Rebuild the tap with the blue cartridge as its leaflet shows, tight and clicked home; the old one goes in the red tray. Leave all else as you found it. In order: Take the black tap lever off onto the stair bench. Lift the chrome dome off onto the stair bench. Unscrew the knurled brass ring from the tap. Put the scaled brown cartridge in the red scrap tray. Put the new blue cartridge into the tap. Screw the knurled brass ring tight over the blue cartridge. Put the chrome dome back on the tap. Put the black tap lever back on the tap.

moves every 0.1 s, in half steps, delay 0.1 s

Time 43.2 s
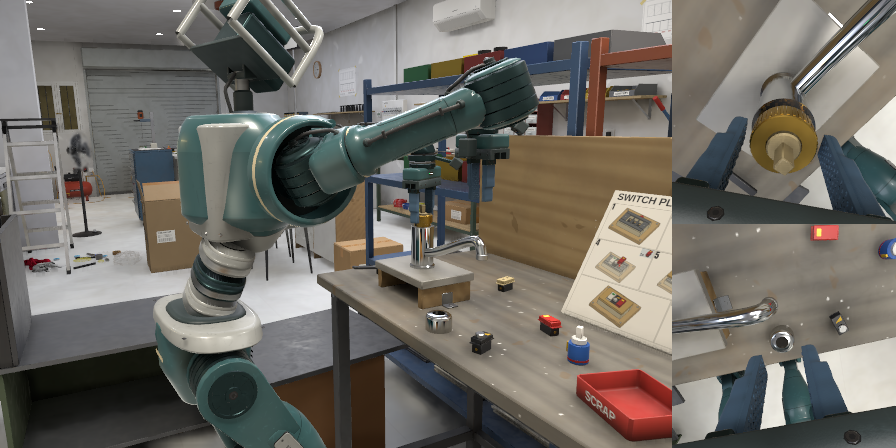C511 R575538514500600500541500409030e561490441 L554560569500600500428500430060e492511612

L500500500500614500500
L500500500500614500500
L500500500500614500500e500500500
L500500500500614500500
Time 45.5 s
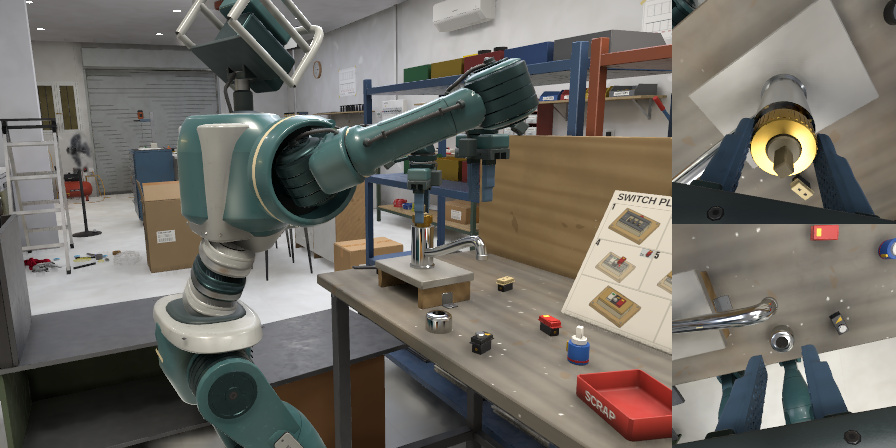C511 R575538514500600500541500409030e561490441 L554560569500600500533500594049e493513612

L500500500500396500500
L500500500500388500500e496492502
L500500500500386500500
L502500501500384500500
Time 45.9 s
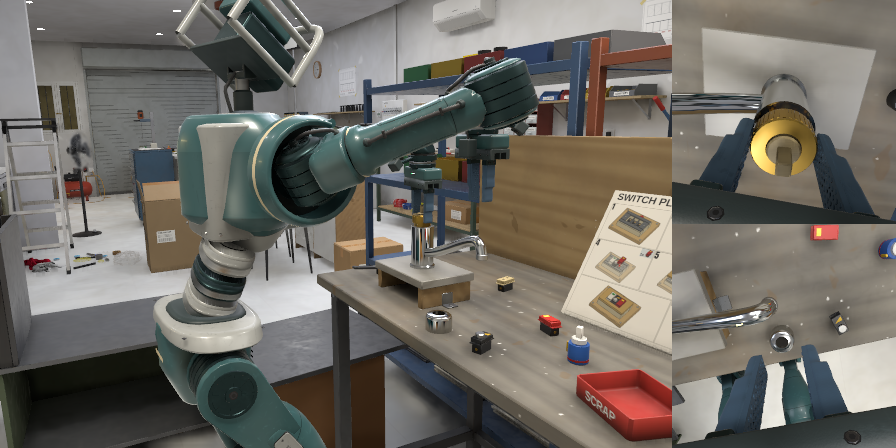C511 R575538514500600500541500409030e561490441 L554560569500600500460500592049e493512612

L501500503500384500500
L501500503500386500500e500494500
L501500503500386500500
L499500502500386500500
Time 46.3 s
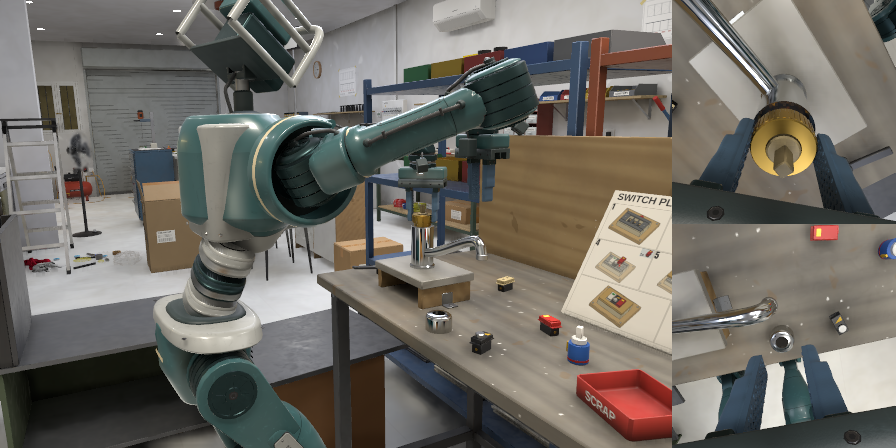C511 R575538514500600500541500409030e561490441 L554560569500600500405500532049e493512611

L499500502500384500500e500496500
L498500503500384500500
L498500503500386500500
L498500503500386500500e495494504
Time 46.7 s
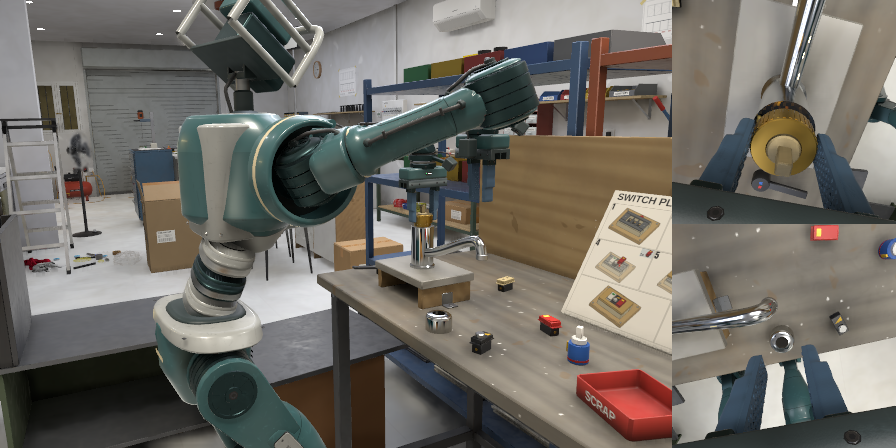C511 R575538514500600500541500409030e561490441 L555560569500600500413500450049e493511611

L496500502500386500500
L496500502500386500500
L496500502500384500500
L496500502499384502500e500494500
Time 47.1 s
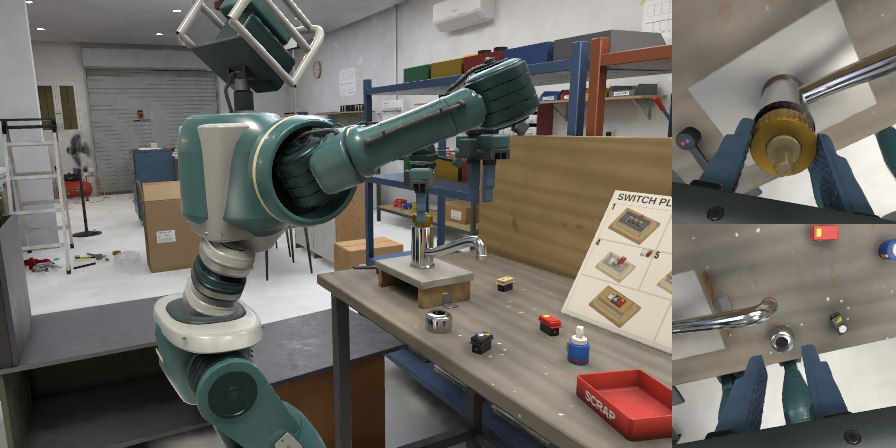C511 R575538514500600500541500409030e561490441 L555560569501600500478500402049e492510612

L497500501499386502500
L496500499499386502500
L496500499499386502500e496492502
L496500499499386502500
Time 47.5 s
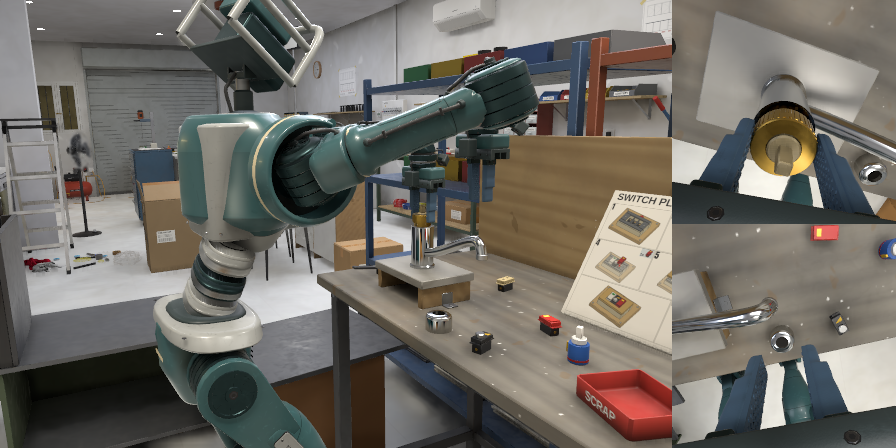C511 R575538514500600500541500409030e561489441 L555560570500600501558500419049e492509611

L496500499499386502500
L497498498499386502500
L498498499498386499500e496492502
L498498499498386499500
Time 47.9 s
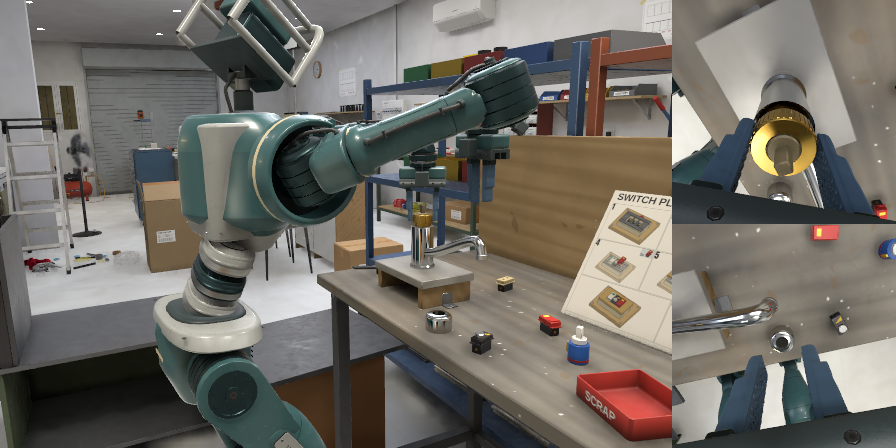C511 R575538514500600500541500409030e561489441 L555560570500600501599500488049e492508611

L498498499500388500500
L498498499500408500500
L498500499498434499511e496490502
L498500499498464499500
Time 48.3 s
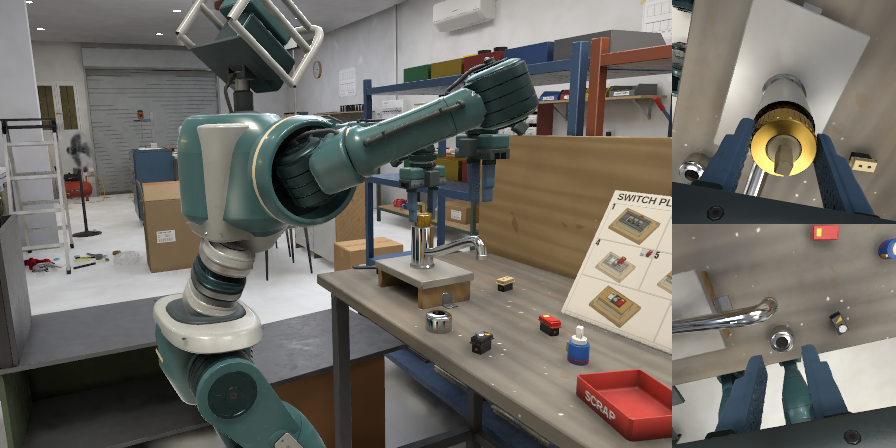C511 R575538514500600500541500409030e561490441 L554560570500600501582500557049e492507611

L500498500500486500500
hold
hold
hold
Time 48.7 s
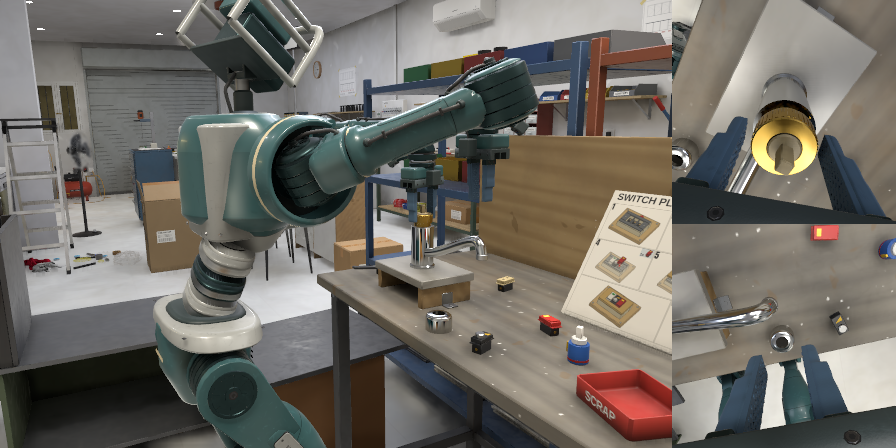C511 R575538514500600500541500409030e561490441 L554559569500600500575500566060e492506611

L500500500500528500500
L500502500500558500500
L500502500500586500500
L500500500500604500500
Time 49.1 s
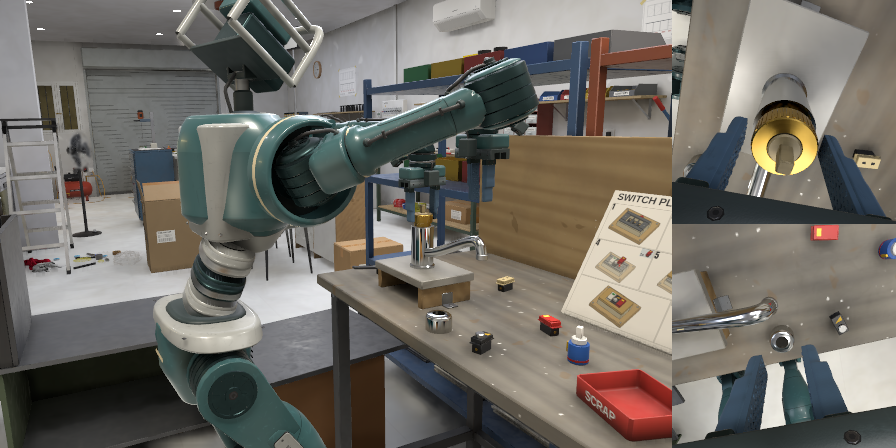C511 R575538514500600500541500409030e561490441 L554559569500600500591500542060e492506611

L500500500500612500500e499506502
L500500500500614500500
L500500500500614500500
L500500500500614500500e500502500
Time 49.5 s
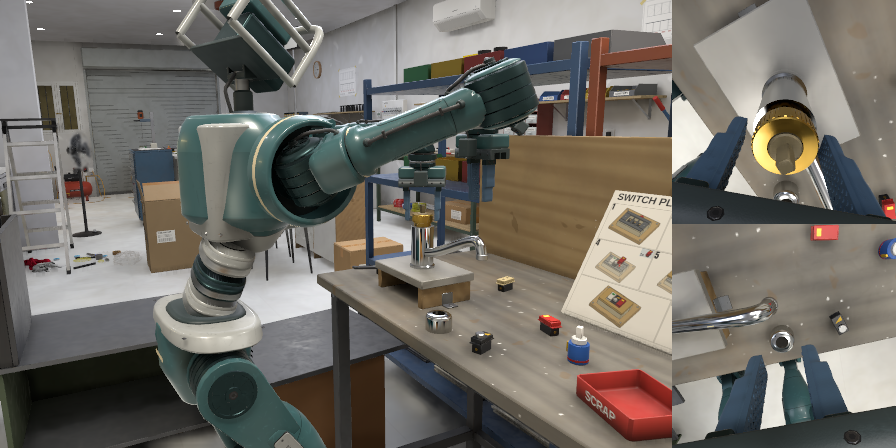C511 R575538514500600500541500409030e561490441 L554559569500600500593500463060e492508612

L500500500500614500500
L500500500500614500500
L500500500500616500500e499506502
L500500500500616500500
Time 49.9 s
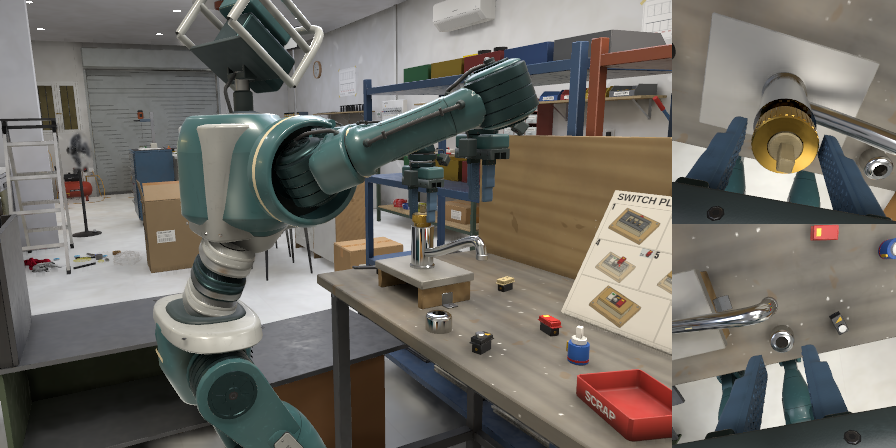C511 R575538514500600500541500409030e561490441 L554559569500600500535500406060e492509612

L500500500500614500500
L500502500500610500500e500502500
L500500500500590500500
L500498500501566498460
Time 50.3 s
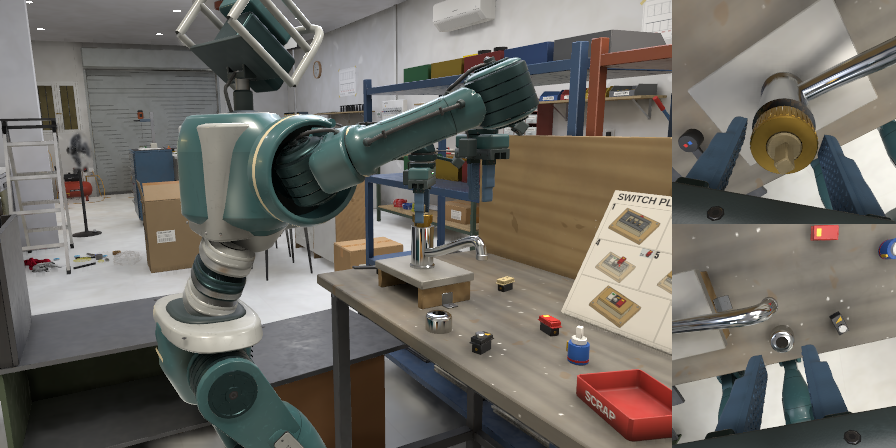C511 R575538514500600500541500409030e561489441 L554560569500600500456500410060e492510612

L500500500501536498460
L500500500500514500460
L500500500499502502460
L500500500499500502490
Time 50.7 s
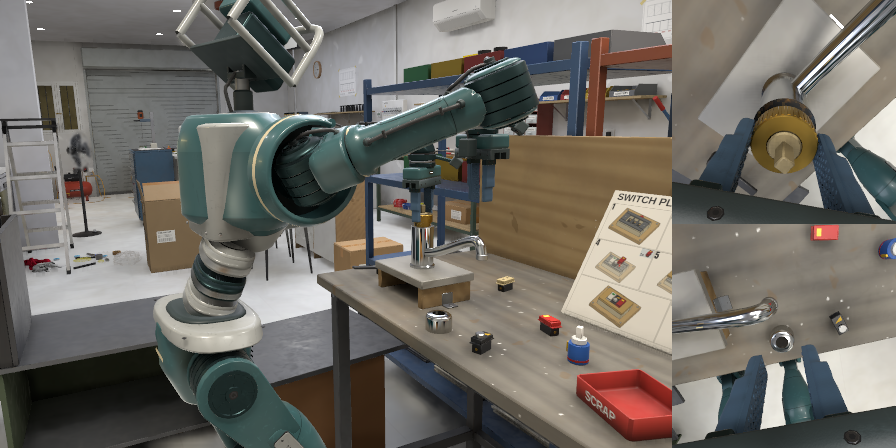C511 R575538514500600500541500409030e561489441 L554559569500600500437501423049e492511612

L500500500499500502490
L500500500499500502490
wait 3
L500500500499472502500
L500500500499440502500
L500500500499412502500e501494498
L500500500499396502500
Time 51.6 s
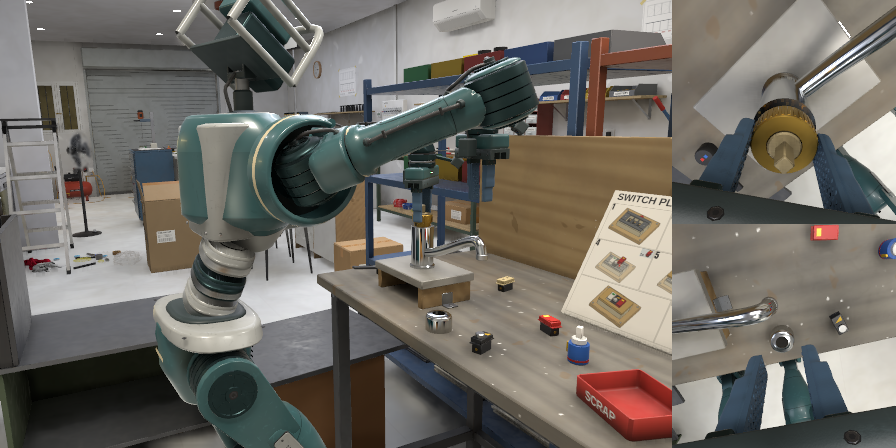C511 R575538514500600500541500409030e561489441 L554559569500600500454501411049e492511612

L500500500499388502500
L500500500499386502500e497492501
L500500500498386499500
L500500500498386499500
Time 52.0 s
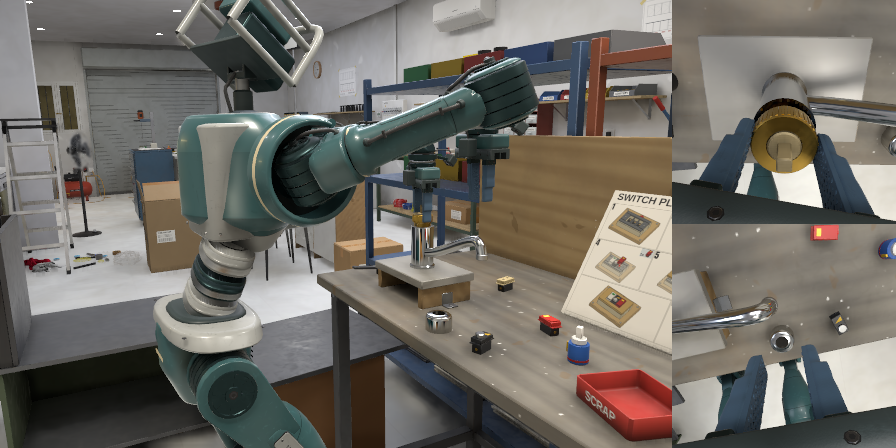C511 R575538514500600500541500409030e561490441 L554559569500600501530501405049e492509611

L499498502498384499500
L499498502498384499500e500492500
L499498502498386499500
L499498502498386499500
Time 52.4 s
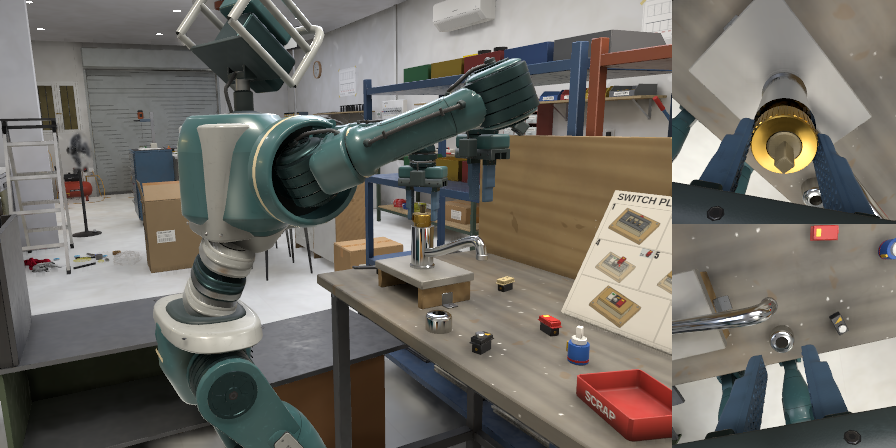C511 R575538514500600500541500409030e561490441 L554559569500600500591500459049e492508611

L499500502500386500500e501490498
L499498502502390501500
L499496502502408501500
L499494502499432502500
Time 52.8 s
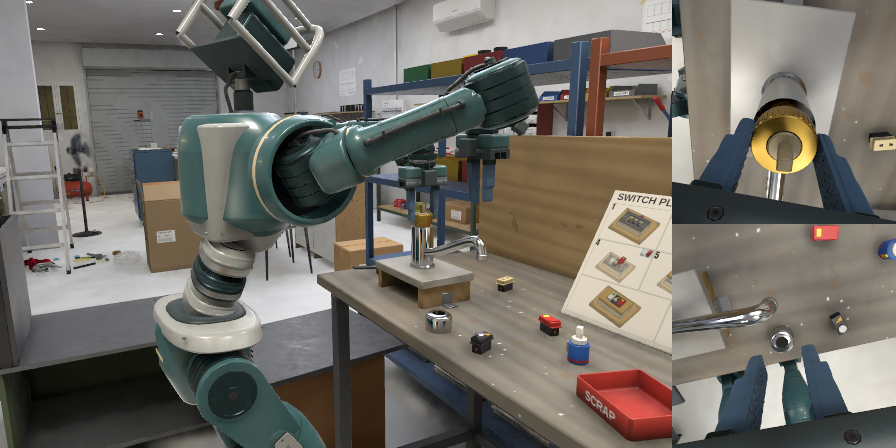C511 R575538514500600500541500409030e561489441 L555559569500600500592499539049e492506611

L499494502500464500500
L499496502500488500500
hold
hold
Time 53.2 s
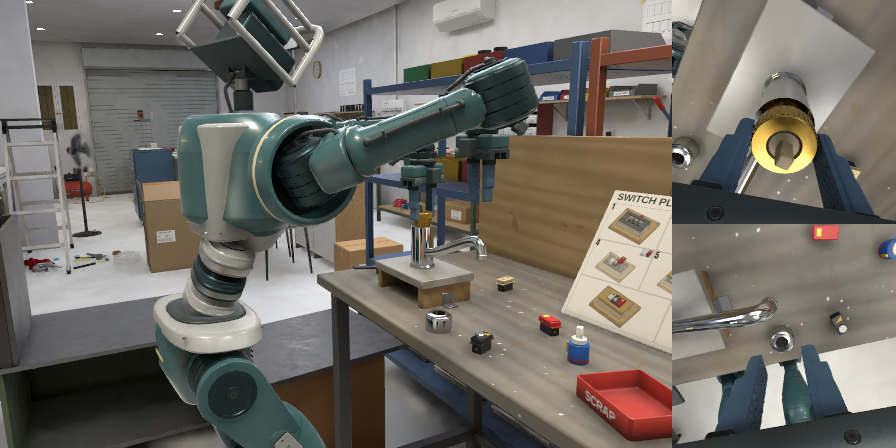C511 R575538514500600500541500409030e561489441 L554558569500600500575500566049e492506611

L500492500
L500482500
L498468499
L498460499
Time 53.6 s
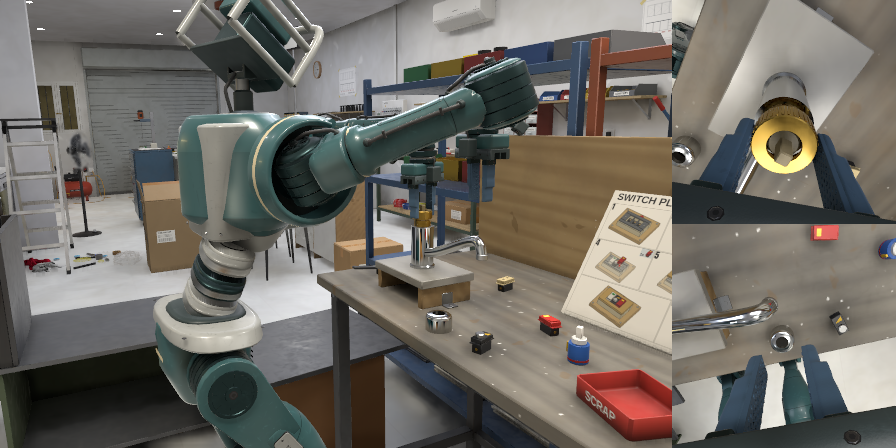C511 R575538514500600500541500409030e561489441 L554556570500600500575500566049e492505611

L500452500
L499448502500506500500
L495456508500522500500e489474502
R499500502 L487468520500544500500
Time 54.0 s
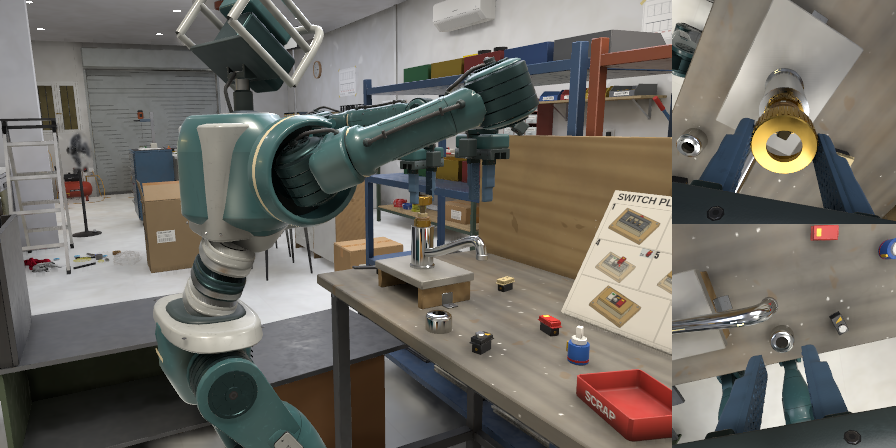C511 R575538514500600500541500409030e561489441 L554547570500600500576500564049e491501610

R495502516 L479476536500570500500
R488504533 L472480551500590500500
R478506560 L466486564500600500500
R470506583 L462490569500604500500e453508543
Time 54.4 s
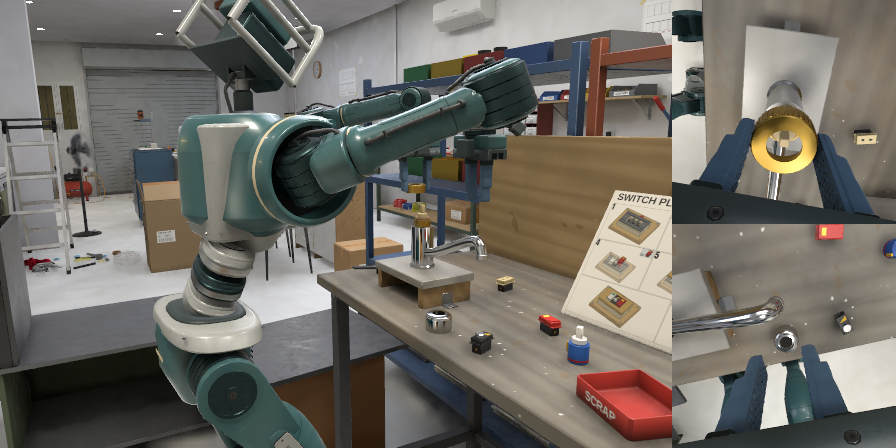C511 R574538517500600500541500409030e562489444 L550541577500600500597500523049e487499615

R465506601 L460494569500606500500e449506541
R462504609 L460494569500606500500
R460504612e491490606 L460496569502604501500
R460506612503500499500e485492607 L461496570502604501500
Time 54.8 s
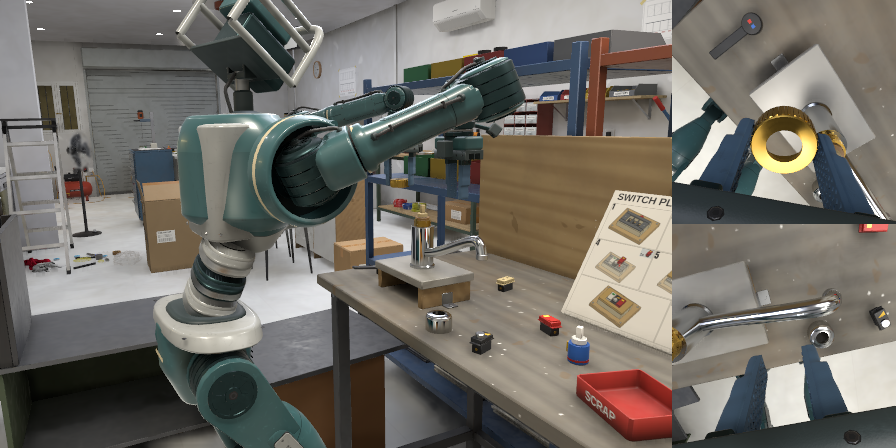C511 R567539537500600499541499409030e563487463 L542540591500600500586500449049e476502624

R461510611e479500606 L461498570500606500500e445500529
R462514606e473508604 L461496570500606500500e442494527
R468524589 L461496568501606498500e447500523
R476532566 L463494564501606498500e454508520
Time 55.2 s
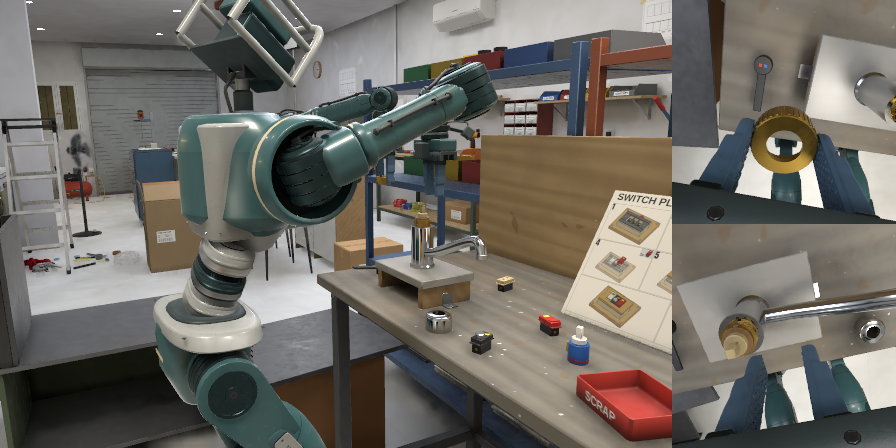C511 R558541561500600500541500409030e559487486 L534539606500600500527500404049e465502630

R489538536 L469496554500602500500e461510515
R496538514 L476496544502594501500e472506510
R501532503 L482496531502572501500
R501522498 L487496520500546500500
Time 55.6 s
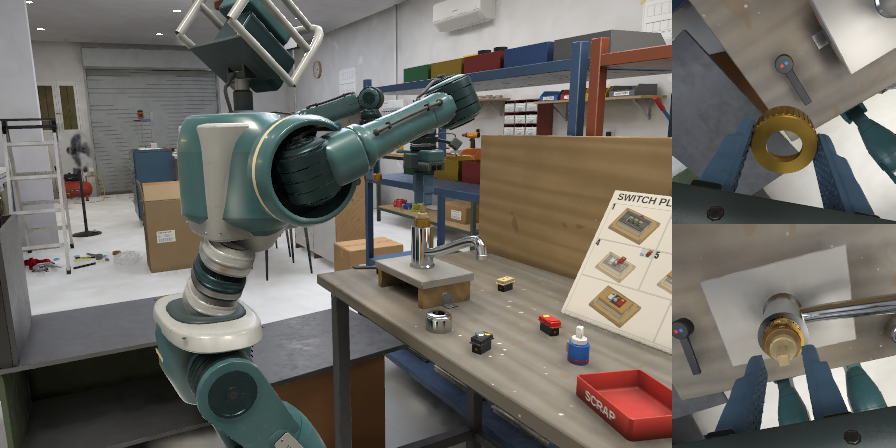C511 R555549570500600500541500409030e556491495 L527538618500600500455500411049e456504634

L493498510500522500500
R500504500
R500500500
hold
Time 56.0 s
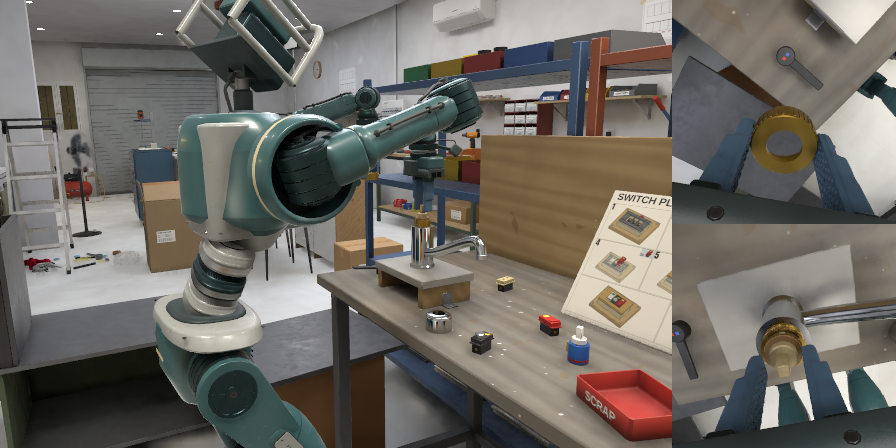C511 R555552570500600500541500409030e557492495 L525538621500600500437500422049e455505634

R500500500500500500470
R498500499
hold
hold
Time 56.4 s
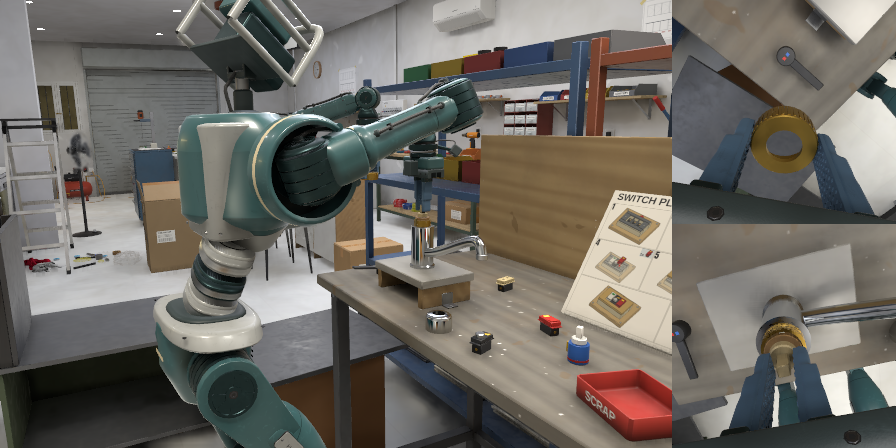C511 R555552570500600500541500409012e557492495 L525538621500600500437500422049e455505634

hold
hold
R500498500
R500490500
R500480500
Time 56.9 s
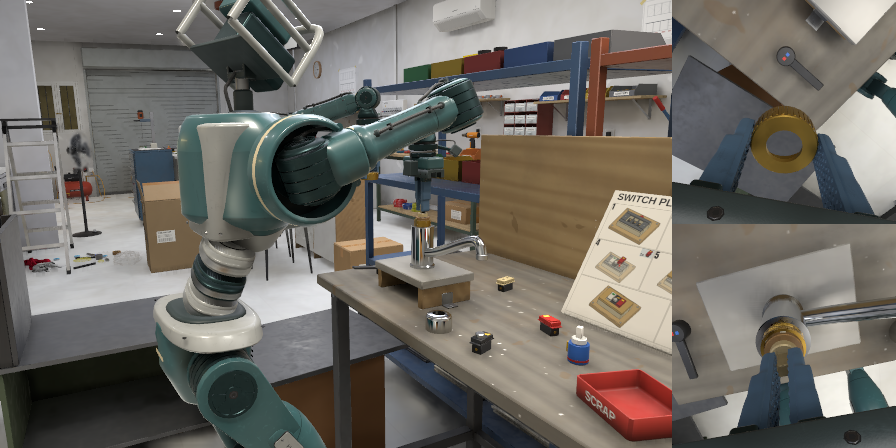C511 R555552570500600500541500409009e557492495 L525538621500600500437500422049e455505634

R500468500
R500456500
R502444497500502500500
R505440489
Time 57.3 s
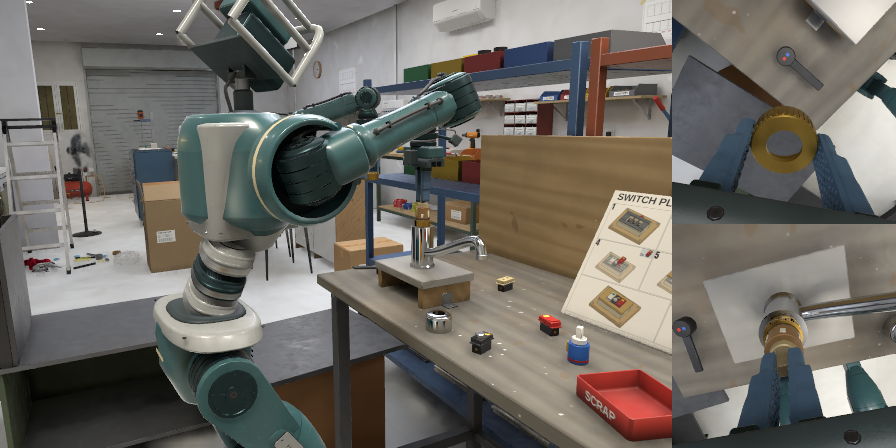C511 R555544570500600500541500409009e556489495 L525538621500600500437500422049e455505634

R515446459500504500500
R528456428498506499500
R538472401500510500500
R544486385499510502500e524490389
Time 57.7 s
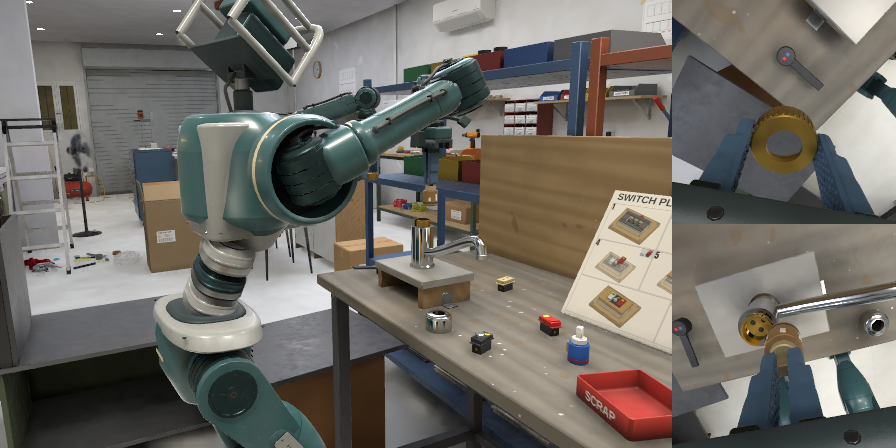C511 R559533559501600500538500407009e557484487 L525538621500600500437500422049e455505634

R545498379499512502500e519496383
R545506379499512502500
R545512379498512499500
R545516379497512501500
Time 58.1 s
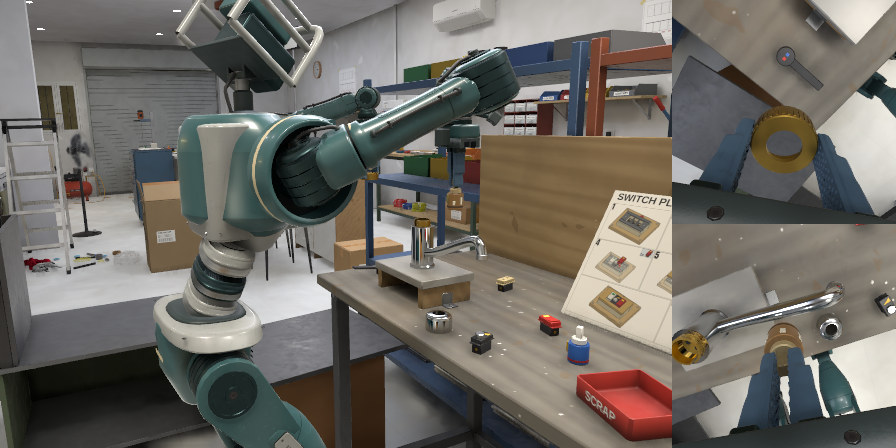C511 R569533534500600501530501405009e562484462 L525538621500600500437500422049e455505634

R544518381497512501500e492524392
R544520381500510500500e485528395
R546524382500510500500e480534399
R545526384499512502500e476538408
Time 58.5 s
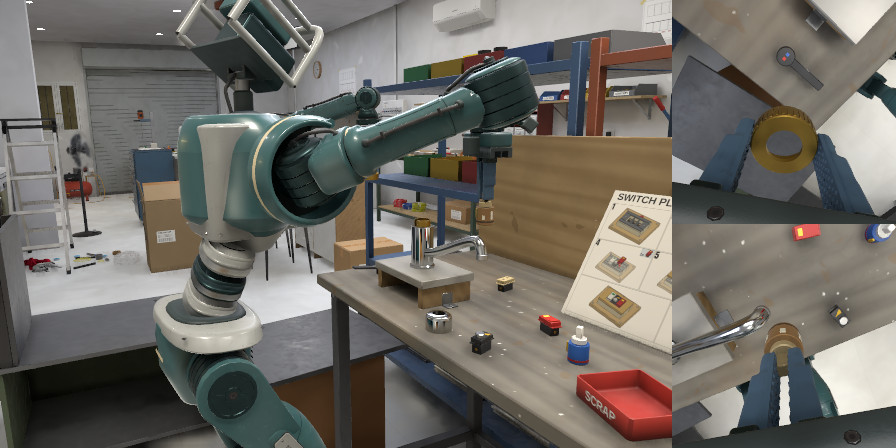C511 R578537509500600501522501402009e560490438 L525538621500600500437500422049e455505634

R545528384497512501500e470540414
R543530383498512499500e465542418
R542534384498512499500e463542425
R544534385500512500500e463544435
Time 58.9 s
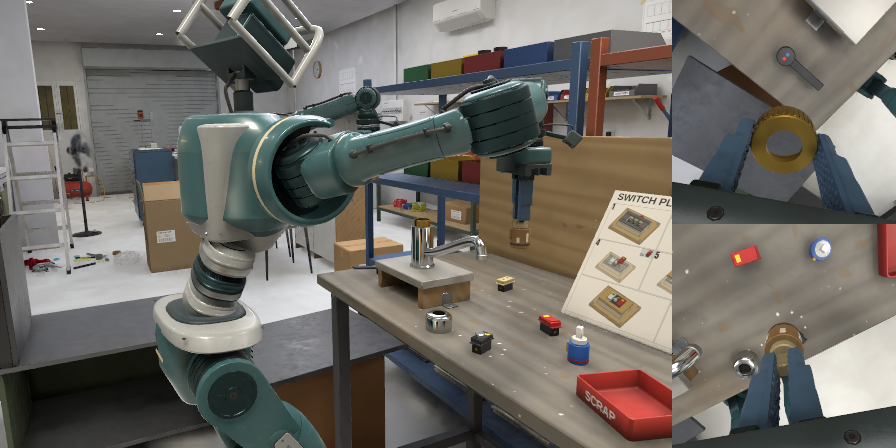C511 R588544484500600500513500401009e554498419 L525538621500600500437500422049e455505634

R544536385500510500500e460540440
R544540385498510499500
R543544387498512499500
R543548390498512499500
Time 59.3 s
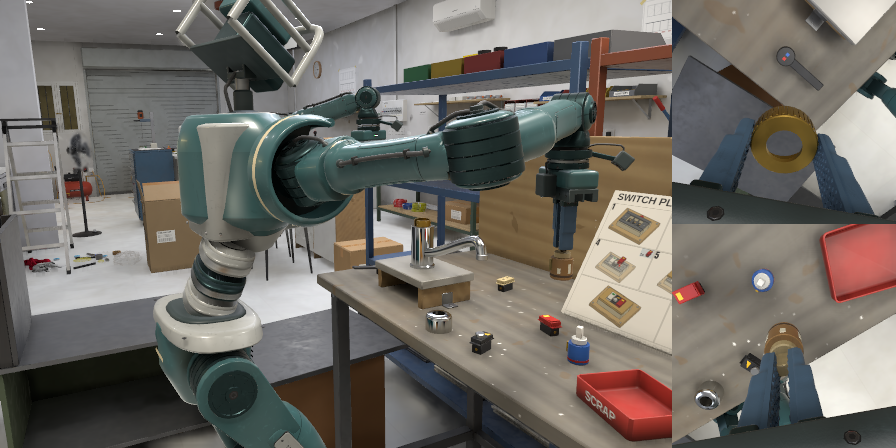C511 R597552459500600500505500400009e546507407 L525538621500600500437500422049e455505634

R542552391500512500500
R540556395500512500500
R536562404498512499500
R532564418498510499500
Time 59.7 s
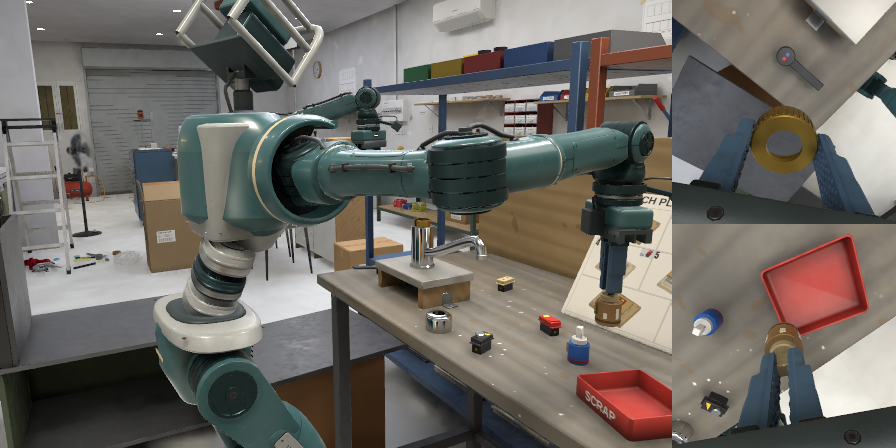C511 R606564436500600501496501400009e540513401 L525538621500600500437500422049e455505634

R523558443498508499500
R513550465500508500500
R506536487
R502524497
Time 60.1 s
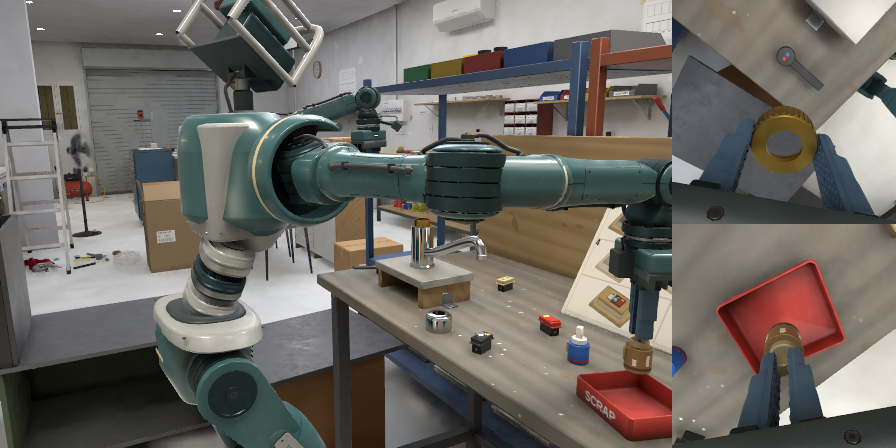C511 R610576425500600500490500401009e539515400 L525538621500600500437500422049e455505634

R502512501
hold
R499500502
hold
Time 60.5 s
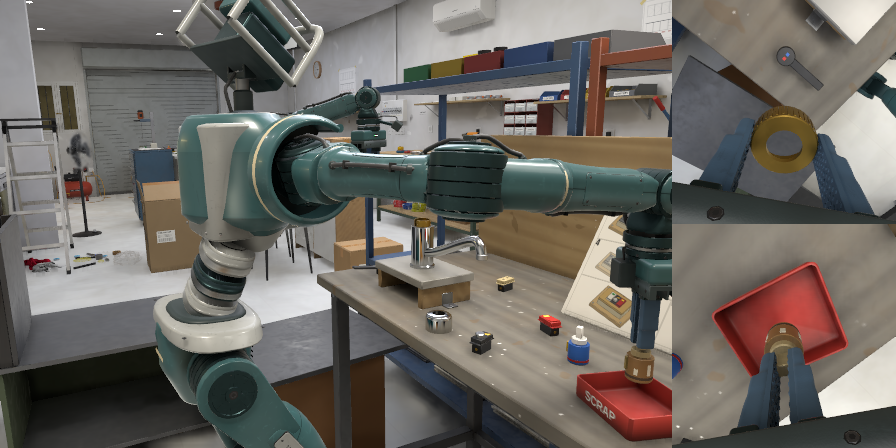C511 R610578425500600500490500401009e539515400 L525538621500600500437500422049e455505634

R500502500
R499520502
R498540503
R498552503
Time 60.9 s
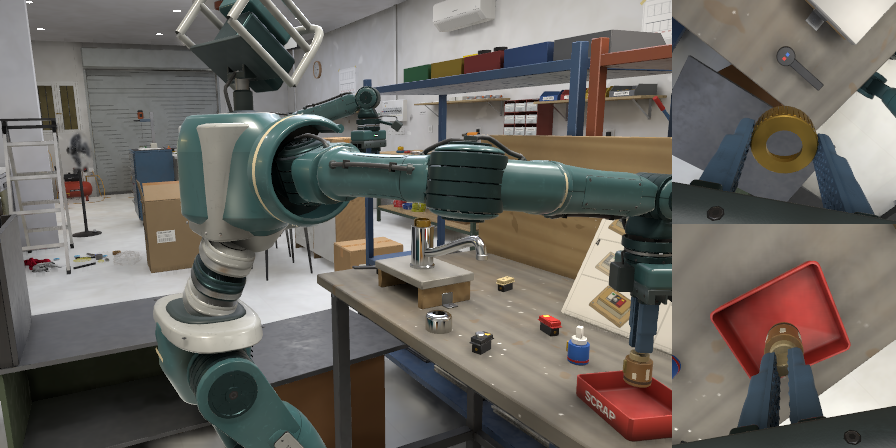C511 R610581425500600500490500401009e539516400 L525538621500600500437500422049e455505634

R499552502
R500540500
R500526500
R500512500
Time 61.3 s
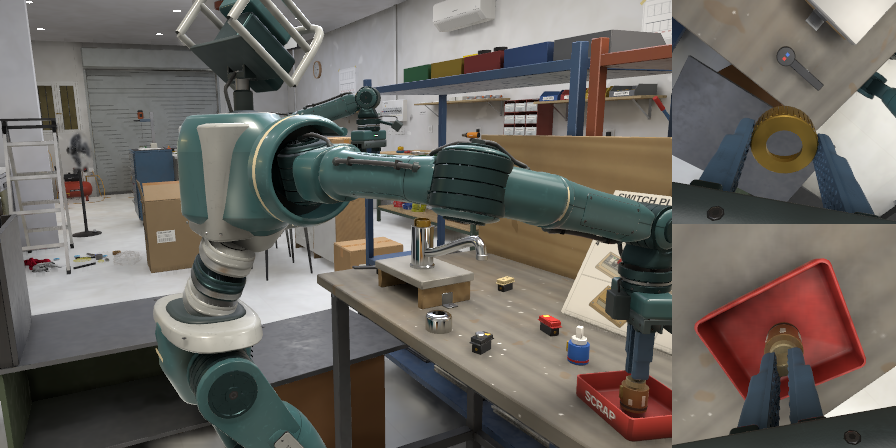C511 R610591426500600500490500401009e541517401 L525538621500600500437500422049e455505634

R500504500
hold
hold
R500502500500500500521
hold
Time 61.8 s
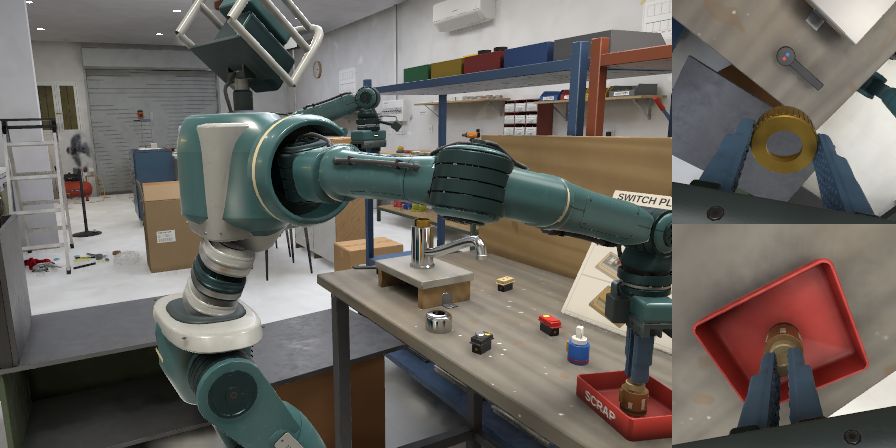C511 R610591426500600500490500401010e541517401 L525538621500600500437500422049e455505634

R501500498
hold
R500498500
hold
hold
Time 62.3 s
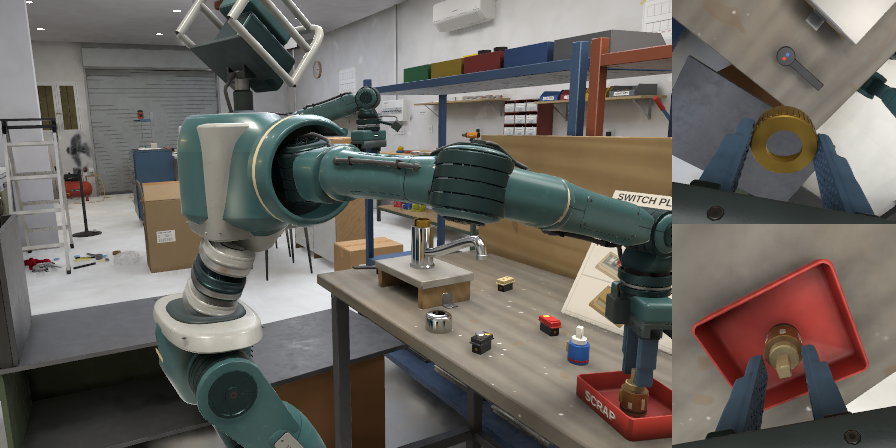C511 R610591426500600500490500401030e541517401 L525538621500600500437500422049e455505634

hold
R500496500
R500486500
R501474503
R499464504
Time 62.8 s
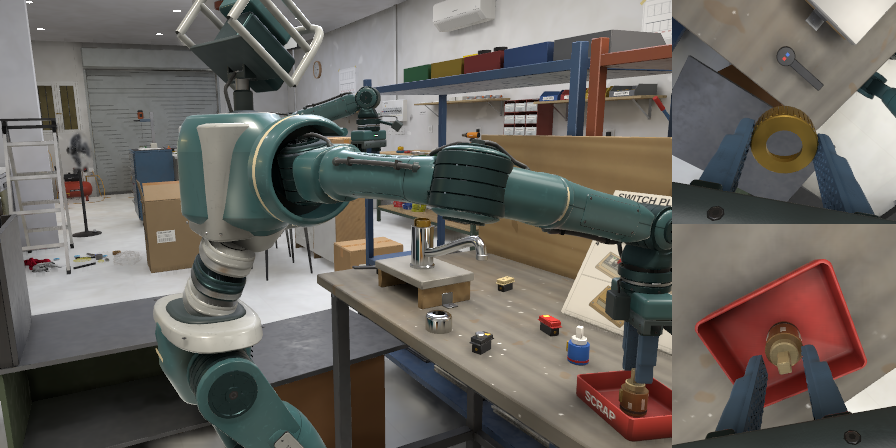C511 R610589426500600500490500401030e541517401 L525538621500600500437500422049e455505634

R497458527500494500500
R494458561500488500500e511484509 Le498500499
R492460593500482500500
R491462613500476500500
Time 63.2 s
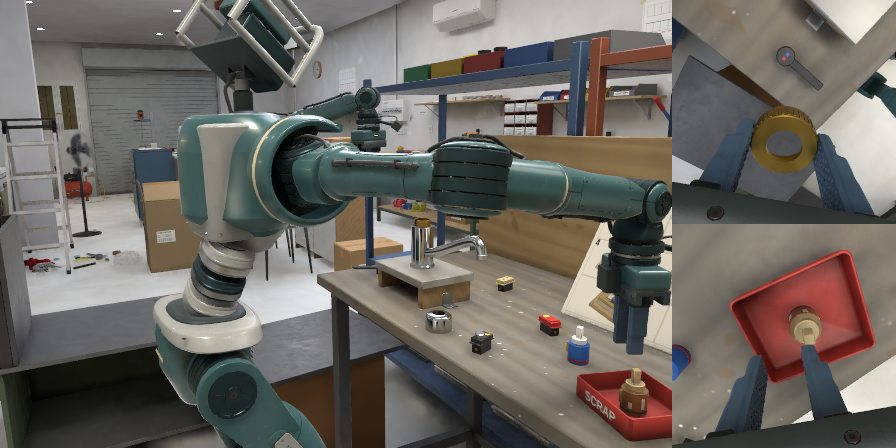C511 R609581434500600500496500400030e541515401 L525538621500600500437500422049e455505634

R486474620499472502500
R486482620500472500500
R488494602502474501500
R492504578502478501500
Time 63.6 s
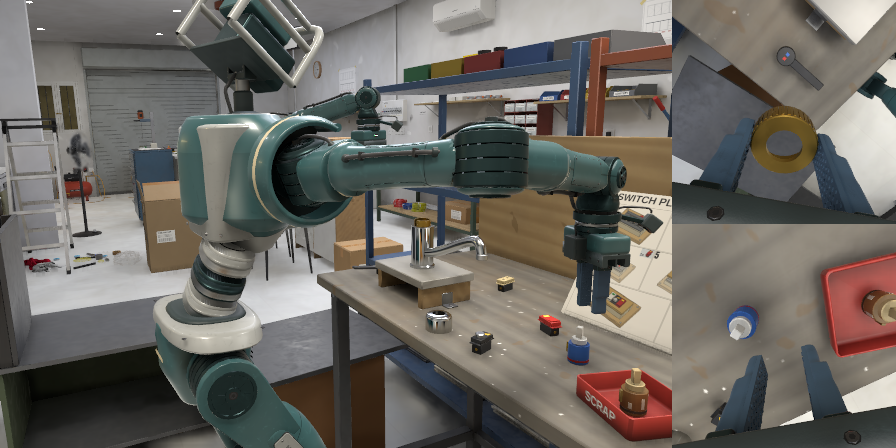C511 R606575459500600500515499401030e549510409 L525538621500600500437500422049e455505634

R495512547502484501500
R498516525500490500500
R499514509
hold
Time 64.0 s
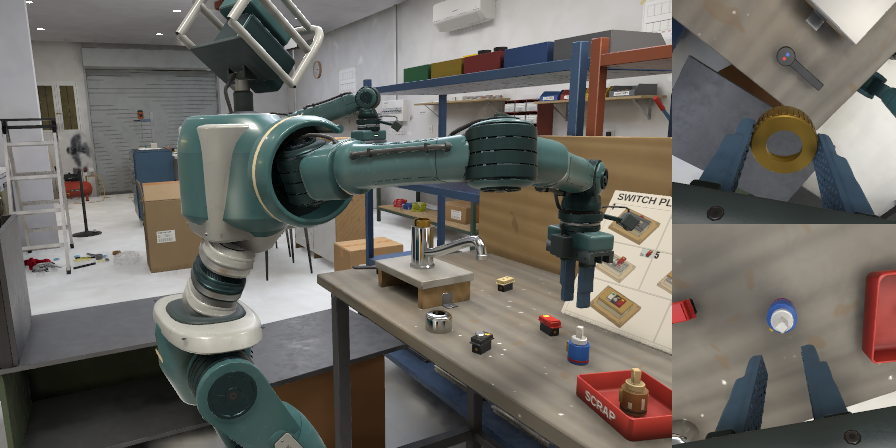C511 R605578469500600500526500403030e554509415 L525538621500600500437500422049e455505634

hold
hold
R503504499500512500500
R504508501500530500500
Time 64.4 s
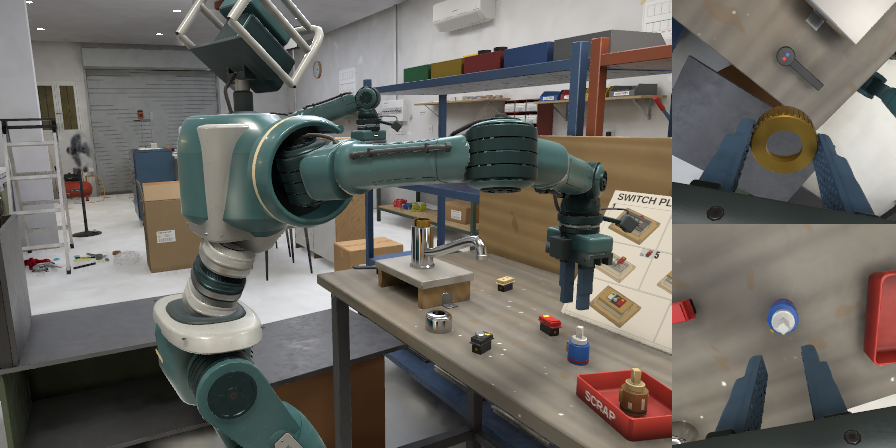C511 R605579469500600500525500403030e554510416 L525538621500600500437500422049e455505634

R509512501501554498500e506494509
R512514500501576498500
R513518502500590500500
R512524500500592500500
